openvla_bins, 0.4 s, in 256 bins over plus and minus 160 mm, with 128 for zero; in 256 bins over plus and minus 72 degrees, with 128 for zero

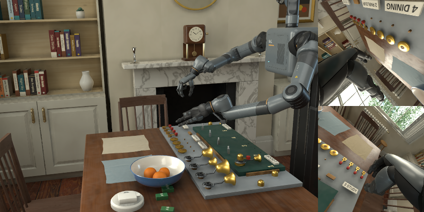R 170 -73 1989, 3 97 25, -98 8 -18, 30, tips 17 24 124, 26 70 125, 6 70 125, -13 40 67. L 128 82 1617, -85 38 -36, 35 -11 -93, 96, tips 17 13 122, 29 -106 123, 6 -107 125, -13 -40 67. Base. Camera 654, -3 -97 -24

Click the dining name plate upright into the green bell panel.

128 128 128 128 128 128 79 128 128 128 128 128 128 128 128 128 128 128 128 152 132 135 193 78 97 255 128 128 128 128 128 128 128 128 128 128 128 128 128 128 128
